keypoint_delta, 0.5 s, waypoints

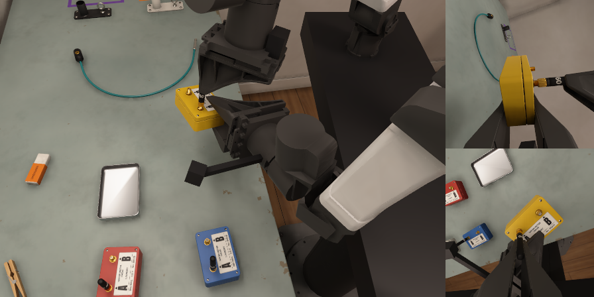R -21 363 354, -15 97 -18, 38 23 90, 8. L -14 427 365, -46 12 88, 13 -97 20, 27. Camera 559, 1 83 56, 100 -1 0

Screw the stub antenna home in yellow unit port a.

R500499502500501506501498488 L500499500501509500503489504
